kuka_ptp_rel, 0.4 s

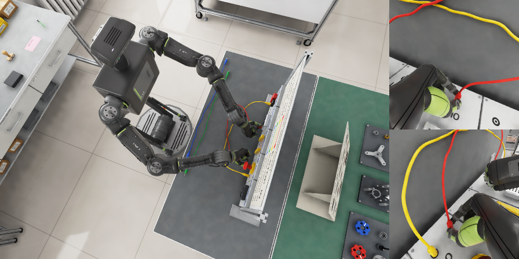R joints 66 27 -64 63 66 -46 -85, 713 -163 75, 77 -23 -60, 0 94 -35, 1, tips 14 35 124, 16 57 126, 6 45 63, -10 43 56, -22 42 51. L joints 80 -1 -93 42 54 -59 -68, 709 53 73, 73 54 -43, -1 63 77, 0, tips 12 -35 124, 16 -56 127, 7 -44 63, -10 -43 57, -22 -42 51. Torso joints 439. Base. Camera 605 -412 1290, -17 26 -95, 93 36 -7

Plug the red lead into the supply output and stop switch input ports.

R: PTP_REL {A1 0.30, A2 -0.64, A3 0.07, A4 -1.22, A5 0.22, A6 0.00, A7 -0.40}
R: SET_thumb({thumb_x 1.1, thumb_y 10.4, thumb_z -5.7})
R: SET_index({index_x 2.2, index_y -10.5, index_z -6.5})
L: PTP_REL {A1 0.01, A2 -0.66, A3 0.29, A4 -1.73, A5 0.46, A6 0.43, A7 -1.20}
L: GRIP(0.0)
L: SET_thumb({thumb_x 2.5, thumb_y -9.0, thumb_z -5.3})
L: SET_index({index_x 2.8, index_y 10.2, index_z -6.3})
L: SET_middle({middle_x 0.0, middle_y -1.0, middle_z 0.2})
